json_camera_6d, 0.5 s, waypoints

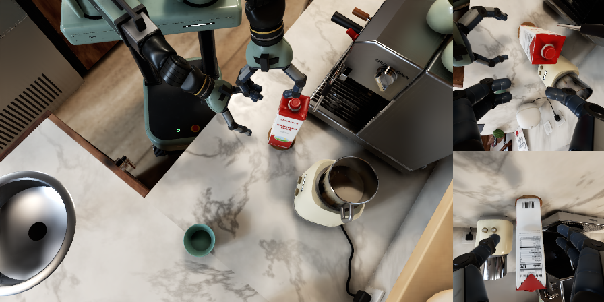R 71 -106 844, 80 37 47, 24 -92 31, 93, tips 0 -56 145, 12 54 147, -12 55 147. L 102 -122 663, 18 59 78, 94 13 -31, 49, tips 0 33 129, 12 -33 130, -12 -32 130. Camera 894, -1 -32 -95
{"right": {"position": [0.071, -0.106, 0.844], "rotation": [-0.546, 0.135, 0.827, 0.243, -0.919, 0.311], "gripper": 0.093, "thumb": [0.000, -0.056, 0.145], "index": [0.012, 0.054, 0.147], "middle": [-0.012, 0.055, 0.147]}, "left": {"position": [0.102, -0.122, 0.663], "rotation": [0.283, -0.795, 0.537, 0.942, 0.126, -0.311], "gripper": 0.049, "thumb": [0.000, 0.033, 0.129], "index": [0.012, -0.033, 0.130], "middle": [-0.012, -0.032, 0.130]}}

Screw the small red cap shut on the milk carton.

{"right": {"position": [0.071, -0.106, 0.844], "rotation": [-0.547, 0.134, 0.826, 0.243, -0.919, 0.310], "gripper": 0.094, "thumb": [0.000, -0.057, 0.145], "index": [0.012, 0.055, 0.147], "middle": [-0.012, 0.055, 0.147]}, "left": {"position": [0.098, -0.122, 0.660], "rotation": [0.286, -0.785, 0.549, 0.939, 0.117, -0.322], "gripper": 0.049, "thumb": [0.000, 0.033, 0.129], "index": [0.012, -0.032, 0.131], "middle": [-0.012, -0.033, 0.131]}}
